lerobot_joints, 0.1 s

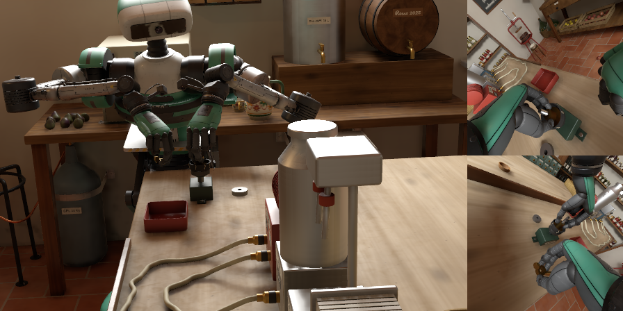R joints 105 35 -85 121 69 -66 44, 442 49 73, -1 0 -100, 68 73 -1, 13, tips 15 29 124, 24 58 126, 7 56 125, -10 43 56, -22 42 51. L joints 73 52 -42 117 62 -86 30, 543 168 111, 0 0 -100, -94 35 0, 16, tips 15 -30 125, 24 -62 126, 6 -59 126, -10 -41 66, -21 -39 60. Torso joints 153. Base. Camera 2283 372 640, -95 -6 -29, -6 100 -4
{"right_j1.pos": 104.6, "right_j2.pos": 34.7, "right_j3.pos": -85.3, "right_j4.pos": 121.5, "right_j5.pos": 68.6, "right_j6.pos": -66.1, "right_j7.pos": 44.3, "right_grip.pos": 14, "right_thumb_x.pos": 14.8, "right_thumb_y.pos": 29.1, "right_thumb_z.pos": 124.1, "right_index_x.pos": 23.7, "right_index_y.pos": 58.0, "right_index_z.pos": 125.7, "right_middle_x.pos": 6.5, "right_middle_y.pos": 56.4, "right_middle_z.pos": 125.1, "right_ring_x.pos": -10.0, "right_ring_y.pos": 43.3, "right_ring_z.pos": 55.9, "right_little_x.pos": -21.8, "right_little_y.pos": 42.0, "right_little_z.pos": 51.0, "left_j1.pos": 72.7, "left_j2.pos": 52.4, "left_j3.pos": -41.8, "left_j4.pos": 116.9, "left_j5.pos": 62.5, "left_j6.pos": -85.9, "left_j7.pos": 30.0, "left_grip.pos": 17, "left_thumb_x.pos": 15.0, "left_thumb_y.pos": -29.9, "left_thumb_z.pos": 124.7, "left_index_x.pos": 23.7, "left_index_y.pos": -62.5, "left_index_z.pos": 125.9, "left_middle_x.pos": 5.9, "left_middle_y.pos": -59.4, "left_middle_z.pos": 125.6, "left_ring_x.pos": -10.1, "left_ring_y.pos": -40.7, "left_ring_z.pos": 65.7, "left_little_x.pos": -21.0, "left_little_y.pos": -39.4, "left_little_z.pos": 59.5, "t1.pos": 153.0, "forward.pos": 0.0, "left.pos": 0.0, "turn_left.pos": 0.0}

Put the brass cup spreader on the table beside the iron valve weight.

{"right_j1.pos": 104.6, "right_j2.pos": 34.7, "right_j3.pos": -85.2, "right_j4.pos": 121.5, "right_j5.pos": 68.6, "right_j6.pos": -66.1, "right_j7.pos": 44.3, "right_grip.pos": 0, "right_thumb_x.pos": 16.0, "right_thumb_y.pos": 37.0, "right_thumb_z.pos": 122.1, "right_index_x.pos": 22.1, "right_index_y.pos": 51.0, "right_index_z.pos": 122.9, "right_middle_x.pos": 6.6, "right_middle_y.pos": 55.6, "right_middle_z.pos": 125.0, "right_ring_x.pos": -10.1, "right_ring_y.pos": 43.0, "right_ring_z.pos": 55.8, "right_little_x.pos": -21.2, "right_little_y.pos": 41.2, "right_little_z.pos": 51.8, "left_j1.pos": 72.7, "left_j2.pos": 52.4, "left_j3.pos": -41.8, "left_j4.pos": 116.9, "left_j5.pos": 62.5, "left_j6.pos": -86.0, "left_j7.pos": 30.0, "left_grip.pos": 1, "left_thumb_x.pos": 15.5, "left_thumb_y.pos": -34.9, "left_thumb_z.pos": 123.2, "left_index_x.pos": 23.7, "left_index_y.pos": -59.0, "left_index_z.pos": 124.8, "left_middle_x.pos": 5.9, "left_middle_y.pos": -58.0, "left_middle_z.pos": 124.9, "left_ring_x.pos": -10.2, "left_ring_y.pos": -40.8, "left_ring_z.pos": 64.8, "left_little_x.pos": -21.0, "left_little_y.pos": -39.2, "left_little_z.pos": 59.3, "t1.pos": 153.1, "forward.pos": 0.0, "left.pos": 0.0, "turn_left.pos": 0.0}
